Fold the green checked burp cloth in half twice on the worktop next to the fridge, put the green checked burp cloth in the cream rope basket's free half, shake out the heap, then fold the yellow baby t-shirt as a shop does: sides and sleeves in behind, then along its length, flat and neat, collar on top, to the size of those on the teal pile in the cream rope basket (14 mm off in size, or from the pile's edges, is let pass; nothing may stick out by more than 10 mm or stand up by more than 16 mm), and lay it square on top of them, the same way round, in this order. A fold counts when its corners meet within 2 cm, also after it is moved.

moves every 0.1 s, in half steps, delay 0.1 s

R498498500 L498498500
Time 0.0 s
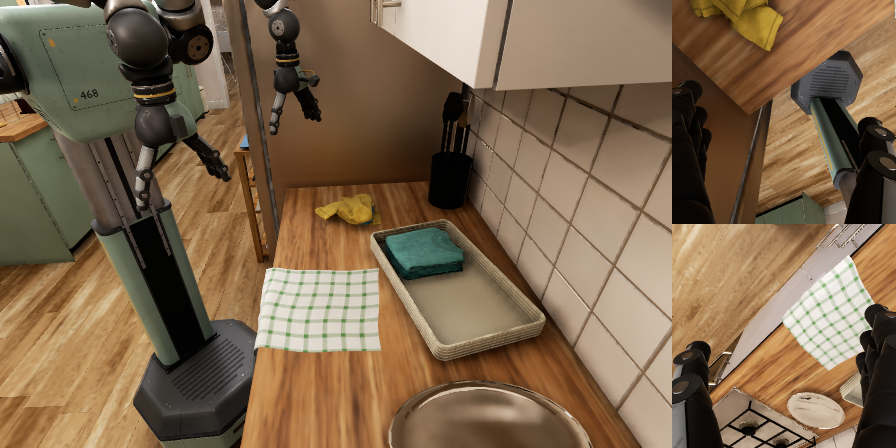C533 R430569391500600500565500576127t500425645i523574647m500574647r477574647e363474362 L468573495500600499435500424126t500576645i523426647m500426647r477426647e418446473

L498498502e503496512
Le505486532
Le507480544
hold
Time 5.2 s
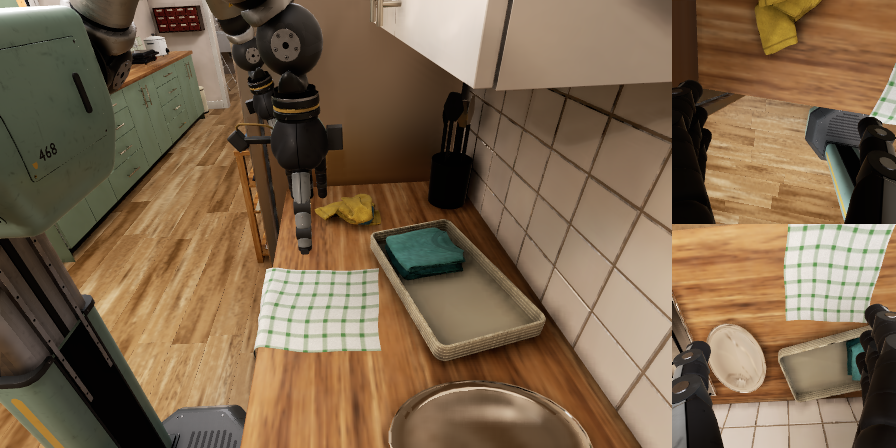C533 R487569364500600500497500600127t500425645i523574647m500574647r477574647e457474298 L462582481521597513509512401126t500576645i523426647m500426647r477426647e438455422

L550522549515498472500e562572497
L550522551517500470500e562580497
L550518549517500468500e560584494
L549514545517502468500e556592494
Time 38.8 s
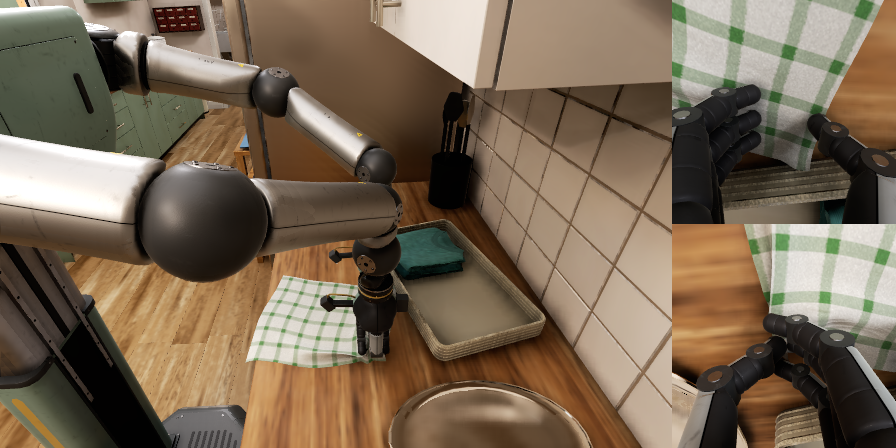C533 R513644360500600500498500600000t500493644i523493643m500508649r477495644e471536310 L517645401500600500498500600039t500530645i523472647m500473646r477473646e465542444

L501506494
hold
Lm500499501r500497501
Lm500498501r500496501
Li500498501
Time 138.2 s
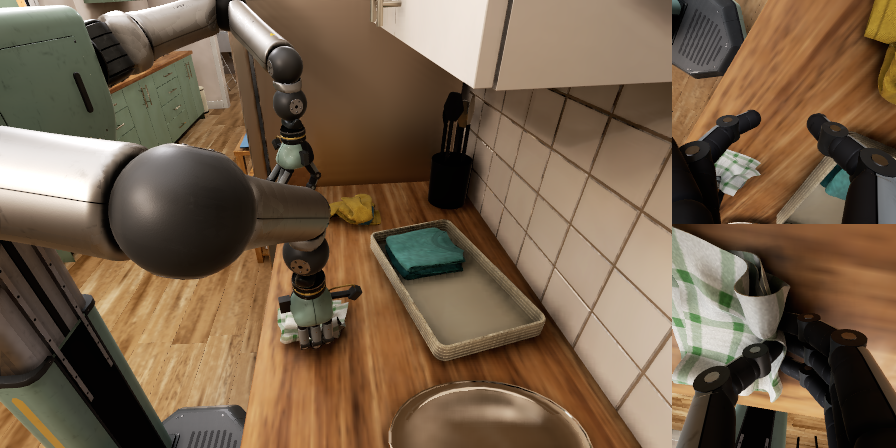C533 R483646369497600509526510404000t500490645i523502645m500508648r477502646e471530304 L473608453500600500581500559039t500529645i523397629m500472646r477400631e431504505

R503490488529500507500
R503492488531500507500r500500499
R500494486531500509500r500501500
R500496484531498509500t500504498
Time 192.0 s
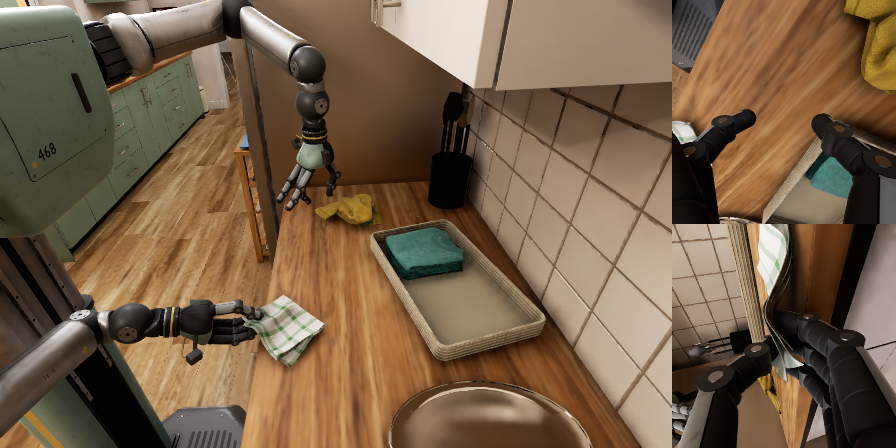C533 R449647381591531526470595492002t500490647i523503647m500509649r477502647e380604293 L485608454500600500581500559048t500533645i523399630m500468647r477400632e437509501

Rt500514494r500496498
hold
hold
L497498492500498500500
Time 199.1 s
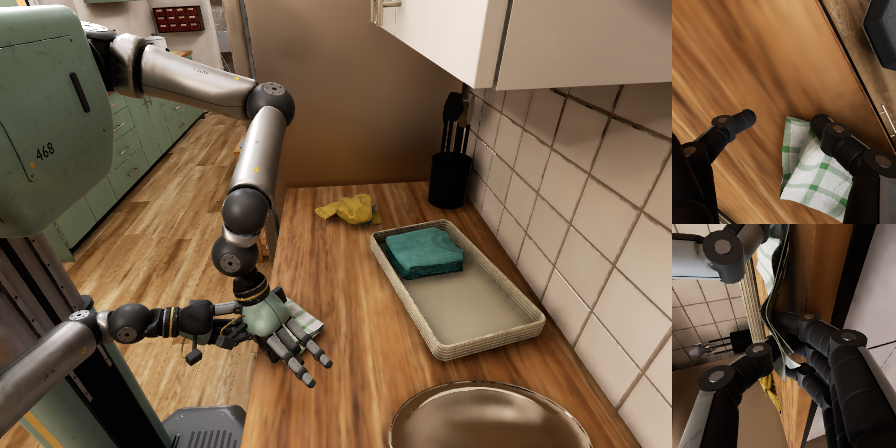C533 R448647381591531526470595492001t500491646i523503646m500510649r477500645e381604293 L471643355527594480425534557046t500532645i523399630m500468647r477400632e464548437

hold
Lt500502501
L498502500
Lt500503501
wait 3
Lt500503501
Lt500504501
hold
L498504500
Rt500511496i500497499m500490496r500499500
Rt500509496i500498499 Lt500504501
Rt500508497i500498500m500491497r500500501
Ri500499500
Rt500507497 Lt500505501
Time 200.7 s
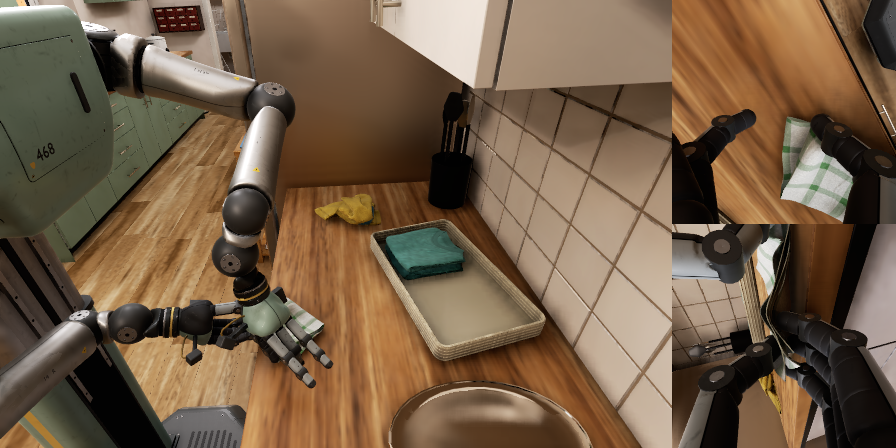C533 R448647381591531526470595492001t500491646i523503646m500510649r477500646e381604293 L472643355527594480425534557047t500533645i523399630m500468647r477400632e464548437

R498498502m500492497r500500499
R496498504
R494500505t500506497
R494500505
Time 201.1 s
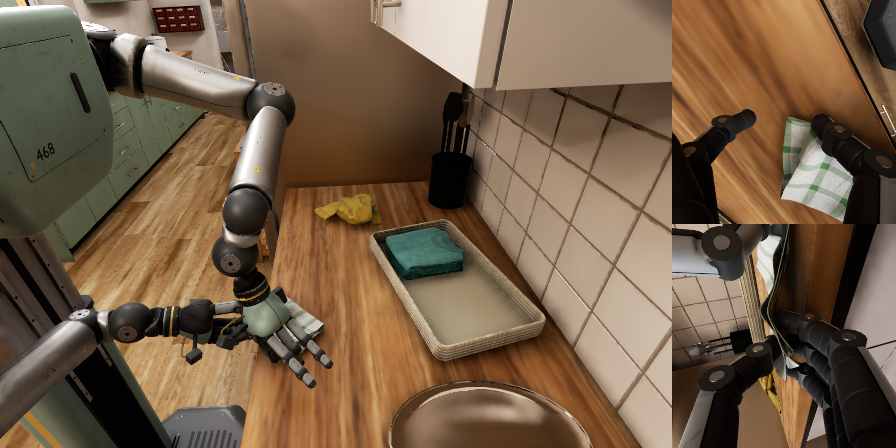C533 R448647381591531526470595492001t500491646i523504647m500510649r477501646e381604293 L472643355527594480425534557047t500533645i523399630m500468647r477400632e464548437

R496498504
R496498504t500506498
R494498505i500498499
R494500505
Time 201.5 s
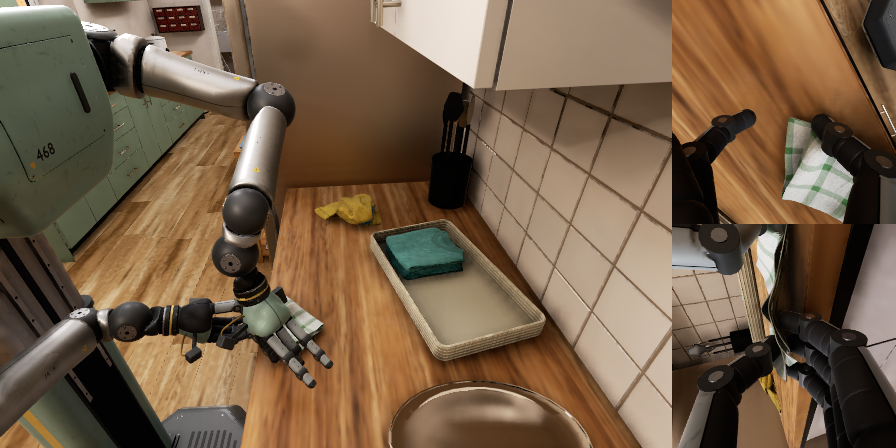C533 R448647382591531526470595492001t500491646i523504647m500509649r477501646e380604294 L472643355527594480425534557047t500533645i523399630m500468647r477400632e464548437

R494500505r500500501
R496498504 Lt500505502
R496498504
R496498504
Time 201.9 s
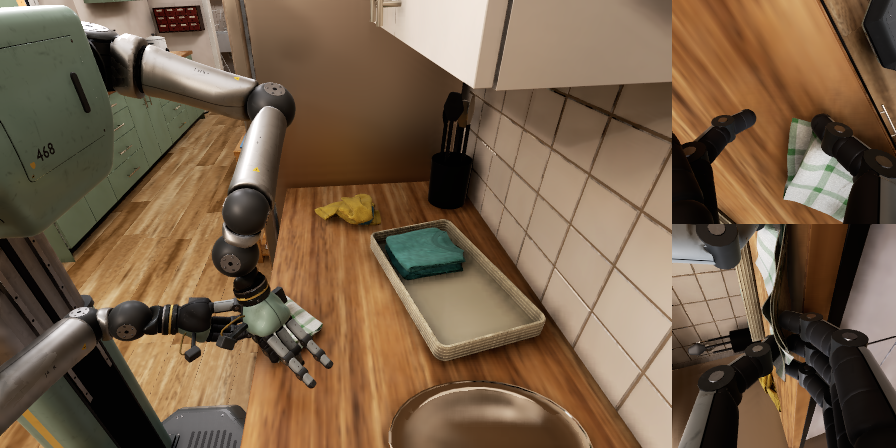C533 R447647382591531526470595492001t500491647i523505647m500509649r477502647e380604294 L472643355527594480425534557048t500533645i523399630m500468647r477400632e464548437

Lt500505501
L498504502
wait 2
Rt500507497r500499499
Rt500511496i500495498m500490497r500498499
Rt500513494i500494497m500489496r500496498 Lt500505500
hold
L496504500
hold
Lt500503501
hold
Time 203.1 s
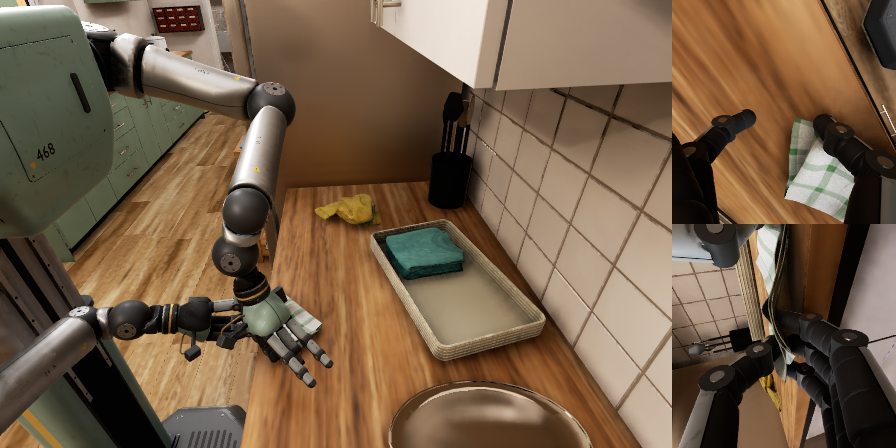C533 R447647383591531526470595492000t500491646i523505647m500510649r477500646e380604295 L472643355527594480425534557049t500535645i523399630m500468647r477400632e464548437

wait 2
L498502500t500502501
hold
L500502498
Lt500502500
L500502496t500501500
L500502496
L500502496
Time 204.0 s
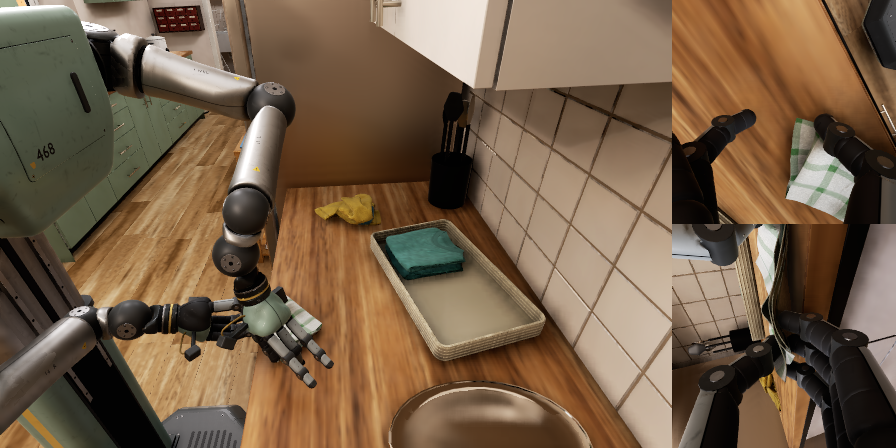C533 R447647383591531526470595492000t500491646i523505647m500510649r477500646e380604295 L472643354527594480425533557050t500536645i523399630m500468647r477400632e464548437

L502502496t500499500
L502500496t500498500
L502500496t500497500
L502500496
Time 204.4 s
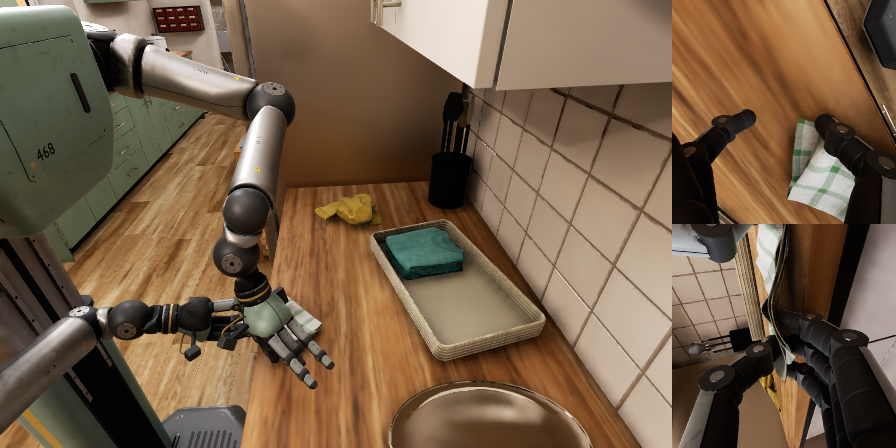C533 R447647383591531526470595492000t500492646i523504646m500510649r477500646e380604295 L472642354527594480425534557050t500536645i523399630m500468647r477400632e464548437

L500500498
L498500498
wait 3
L498496500
L498494500t500499500
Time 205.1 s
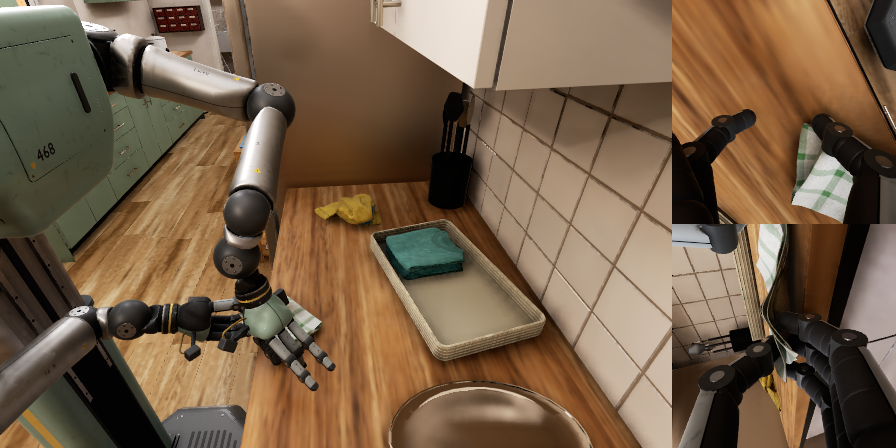C533 R447647383591531526470595492001t500492646i523503646m500510649r477499646e380604295 L473643353527594480425534557048t500534645i523399630m500468647r477400632e464548436

L500488500
L500484500
L500482500t500500499
L500482502t500501500
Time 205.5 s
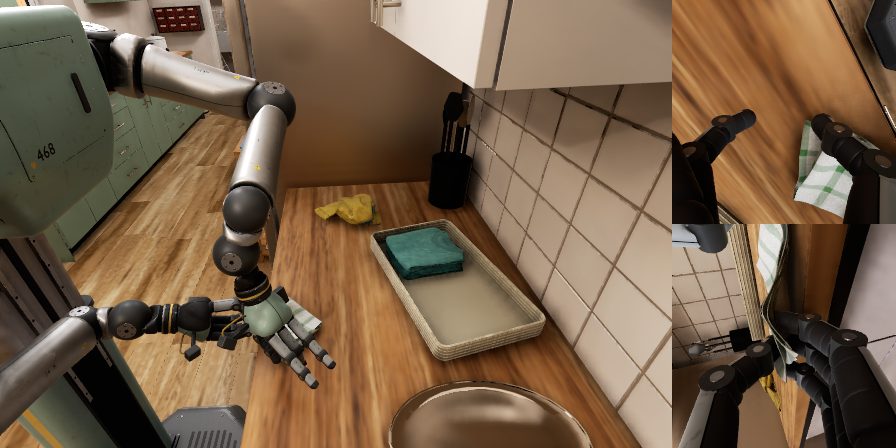C533 R447647383591531526470595492001t500492646i523503646m500510649r477499646e380604295 L473641353527594479425534557047t500533645i523399630m500468647r477400632e464547436

L498484502500506500500
L496490502500512500500
L495496507500520500500
L493496511500528500500
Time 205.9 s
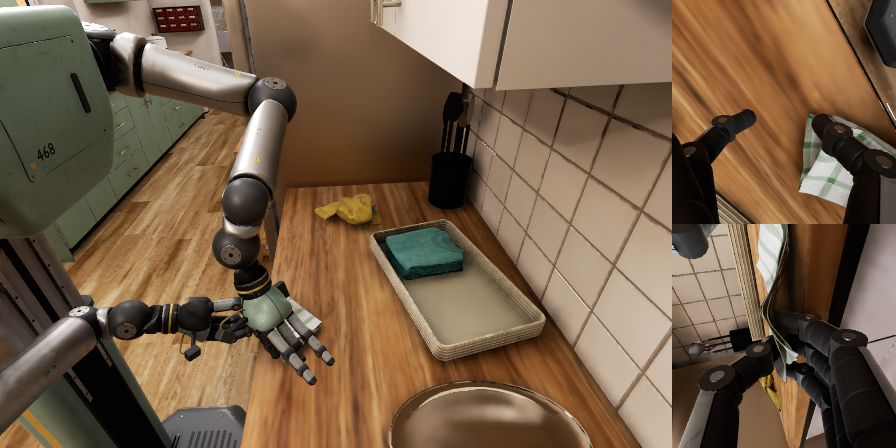C533 R447647383591531526470595492001t500492646i523503646m500510649r477499646e380604295 L473638353526594478428534560048t500534645i523399630m500468647r477400632e465545438

L491496513498530500500
L488498517498530500500e501484532
L486498520500528500500
L486498520500526500500
